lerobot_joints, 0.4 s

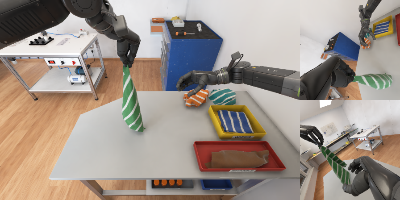R joints 103 42 -121 66 6 64 150, 533 -143 232, -54 73 -42, 79 61 3, 45, tips 15 17 124, 21 76 126, 4 76 125, -12 77 121, -28 79 109. L joints 116 34 -84 97 88 -75 18, 510 76 364, 16 16 -98, -70 71 0, 0, tips 14 -43 124, 24 -50 126, 5 -49 126, -13 -47 121, -27 -49 109. Torso joints 278. Base. Head 0 40. Camera 104 -1 574, 73 0 -68, 0 -100 0
{"right_j1.pos": 103.0, "right_j2.pos": 41.9, "right_j3.pos": -121.2, "right_j4.pos": 66.1, "right_j5.pos": 5.6, "right_j6.pos": 63.8, "right_j7.pos": 150.4, "right_grip.pos": 46, "right_thumb_x.pos": 15.1, "right_thumb_y.pos": 16.8, "right_thumb_z.pos": 124.4, "right_index_x.pos": 21.0, "right_index_y.pos": 76.2, "right_index_z.pos": 125.7, "right_middle_x.pos": 4.2, "right_middle_y.pos": 76.4, "right_middle_z.pos": 125.1, "right_ring_x.pos": -12.3, "right_ring_y.pos": 77.0, "right_ring_z.pos": 121.4, "right_little_x.pos": -27.6, "right_little_y.pos": 79.1, "right_little_z.pos": 109.0, "left_j1.pos": 116.1, "left_j2.pos": 33.9, "left_j3.pos": -84.3, "left_j4.pos": 97.0, "left_j5.pos": 88.2, "left_j6.pos": -74.7, "left_j7.pos": 17.5, "left_grip.pos": 0, "left_thumb_x.pos": 14.5, "left_thumb_y.pos": -42.7, "left_thumb_z.pos": 124.0, "left_index_x.pos": 24.3, "left_index_y.pos": -49.8, "left_index_z.pos": 125.6, "left_middle_x.pos": 5.0, "left_middle_y.pos": -48.5, "left_middle_z.pos": 125.6, "left_ring_x.pos": -12.5, "left_ring_y.pos": -47.0, "left_ring_z.pos": 121.4, "left_little_x.pos": -27.3, "left_little_y.pos": -48.6, "left_little_z.pos": 109.5, "t1.pos": 278.1, "forward.pos": 0.0, "left.pos": 0.0, "turn_left.pos": 0.0, "pan.pos": 0.1, "tilt.pos": 39.9}

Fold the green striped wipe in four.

{"right_j1.pos": 98.7, "right_j2.pos": 43.0, "right_j3.pos": -119.6, "right_j4.pos": 66.4, "right_j5.pos": 9.9, "right_j6.pos": 63.4, "right_j7.pos": 150.5, "right_grip.pos": 46, "right_thumb_x.pos": 14.6, "right_thumb_y.pos": 16.2, "right_thumb_z.pos": 124.0, "right_index_x.pos": 21.0, "right_index_y.pos": 76.1, "right_index_z.pos": 125.7, "right_middle_x.pos": 4.3, "right_middle_y.pos": 76.8, "right_middle_z.pos": 124.8, "right_ring_x.pos": -12.2, "right_ring_y.pos": 76.5, "right_ring_z.pos": 121.3, "right_little_x.pos": -27.5, "right_little_y.pos": 78.8, "right_little_z.pos": 108.8, "left_j1.pos": 119.5, "left_j2.pos": 32.3, "left_j3.pos": -88.5, "left_j4.pos": 105.2, "left_j5.pos": 76.1, "left_j6.pos": -75.3, "left_j7.pos": 18.1, "left_grip.pos": 0, "left_thumb_x.pos": 17.7, "left_thumb_y.pos": -63.2, "left_thumb_z.pos": 114.2, "left_index_x.pos": 19.6, "left_index_y.pos": -36.1, "left_index_z.pos": 119.7, "left_middle_x.pos": 4.7, "left_middle_y.pos": -41.1, "left_middle_z.pos": 122.3, "left_ring_x.pos": -12.5, "left_ring_y.pos": -47.2, "left_ring_z.pos": 121.1, "left_little_x.pos": -27.2, "left_little_y.pos": -48.6, "left_little_z.pos": 109.5, "t1.pos": 278.0, "forward.pos": -0.1, "left.pos": 0.0, "turn_left.pos": 0.0, "pan.pos": 0.1, "tilt.pos": 39.9}
